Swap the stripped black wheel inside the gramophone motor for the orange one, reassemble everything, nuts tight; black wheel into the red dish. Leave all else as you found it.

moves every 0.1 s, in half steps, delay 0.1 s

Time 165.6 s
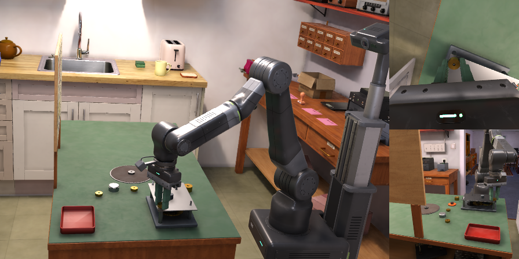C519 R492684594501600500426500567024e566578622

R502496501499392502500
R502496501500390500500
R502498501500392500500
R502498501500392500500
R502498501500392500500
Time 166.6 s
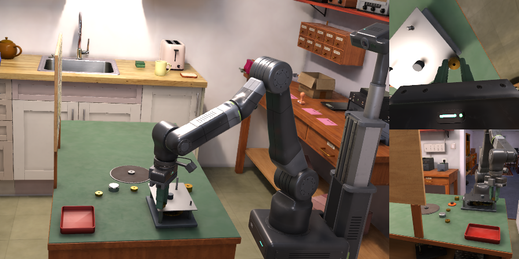C519 R492684594500600500477500403024e566578623

R503498503500420500500
R502498501500464500500
R502498501
hold
hold
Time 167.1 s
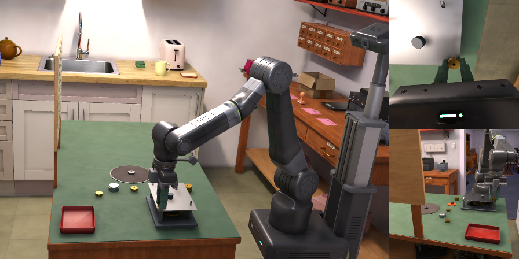C519 R492684594500600500534500406024e566578622

hold
R502480501
R502462501499504502500
R494466500499516502500
R484478500500534500500
R471496496501554498500
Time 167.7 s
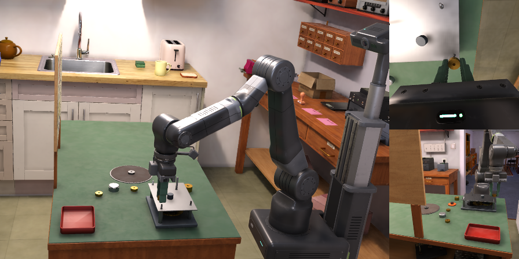C519 R491678594500600500525500403024e568577624

R461510495500572500500
R459520496500580500500
R459522496500582500500
R459526496499582502500
R459530496500582503500
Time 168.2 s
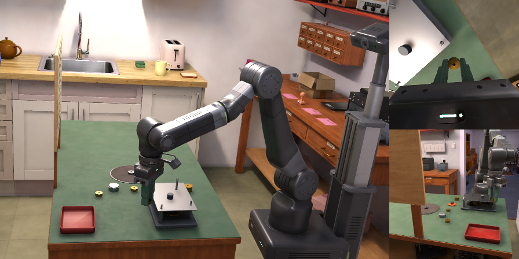C519 R480682592501600500456500410024e559582620

R459534496502584501500
R459538496500582500500
R460542497500578500500
R464544498499572502500
R476542497499552502500
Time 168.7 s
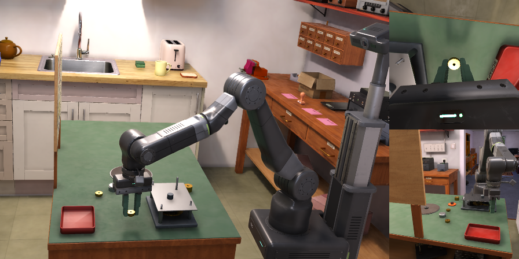C519 R468693591501600501406501467024e547591616

R489536498500528500500
R496526499500512500500
R499518502499504502516
R503508503
hold
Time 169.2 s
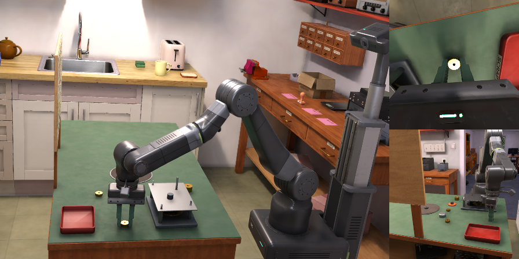C519 R465701590500600500401500487024e542596613

hold
hold
hold
R502482501
R503464503500502500497
R512446508500514500500
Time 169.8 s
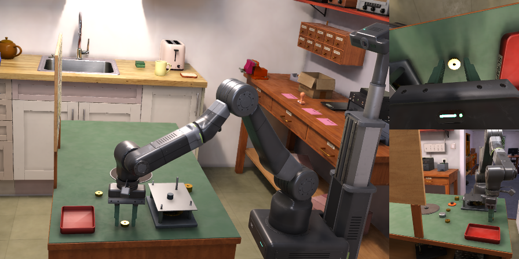C519 R465700590500600500401500487040e542595614

R521438516500530500500
R536440526500552500500
R548446534500570500500
R553454536501580498500
R555464537501582498500
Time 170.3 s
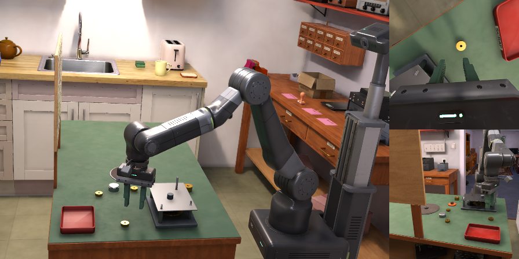C519 R472685595500600500403500525037e553586620

R555472537500582500500
R555476537500584500500
R555482537500584500500
R553486536500582500500
R552490535498578499500
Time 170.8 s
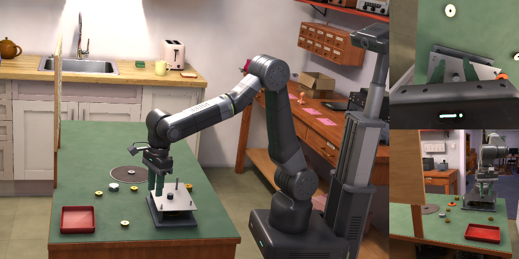C519 R487678605500600500450500587037e567576628

R546496532498570499500
R534504525500552500500
R522510514501532498500
R510508506501516498500
hold
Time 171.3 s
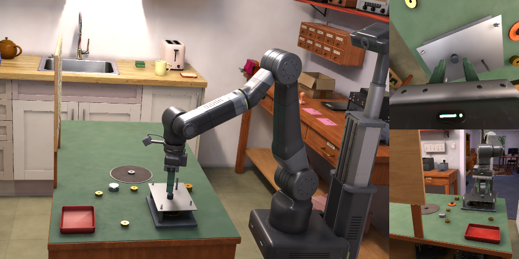C519 R498678613500600500504500600037e575572633

hold
hold
R502516501
R503532500
R503532500
